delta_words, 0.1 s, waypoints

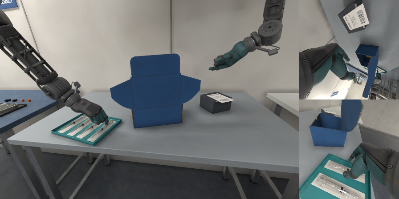R -242 317 547, 15 95 27, 92 -4 -39, 26, tips 15 18 125, 15 75 125, 6 43 74, -10 40 66. L 284 105 631, -96 17 -20, 4 -66 -75, 29, tips 15 -16 124, 15 -77 125, 6 -43 74, -10 -40 66. Base. Camera 366, -2 37 93, 100 6 0

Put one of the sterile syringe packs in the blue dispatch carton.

R right 2 down 4 near 1 tipaway 0 open 1t500500500i500501500m500500500r500500499 L left 1 away 1 tipaway 0 close 1t500501500i500500500m500500500r500500499 B500500500
